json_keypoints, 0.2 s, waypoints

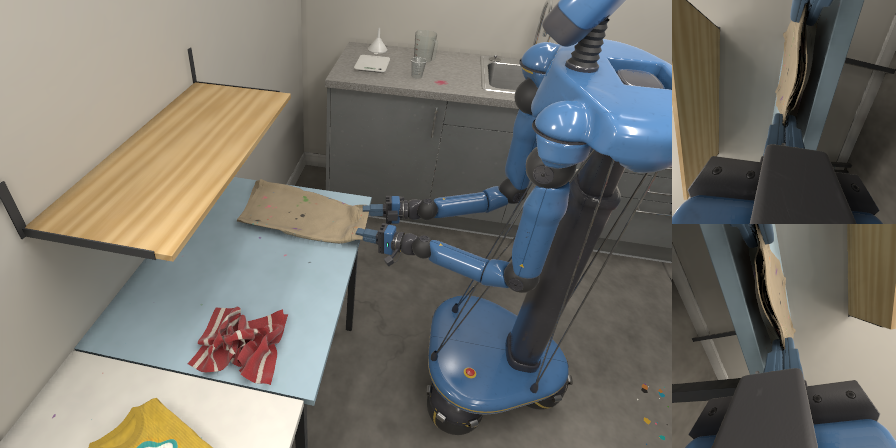R 565 -75 802, 98 17 -8, 8 0 100, 5. L 561 61 801, 98 -17 -8, -9 0 -100, 6. Base. Camera 384 1316 1851, 16 -76 -62, -97 -22 2
{"right": {"points": [446.8, -96.1, 812.0, 563.5, -75.2, 789.7, 565.6, -75.3, 814.8]}, "left": {"points": [442.7, 80.9, 811.5, 559.5, 60.9, 788.4, 561.7, 60.9, 814.2]}, "base": [0.0, 0.0, 0.000]}

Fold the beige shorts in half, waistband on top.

{"right": {"points": [448.8, -96.0, 825.9, 565.0, -75.7, 801.8, 567.4, -75.7, 821.6]}, "left": {"points": [445.5, 81.4, 824.8, 561.7, 61.3, 800.3, 564.2, 61.4, 820.2]}, "base": [-0.2, 0.0, 0.000]}
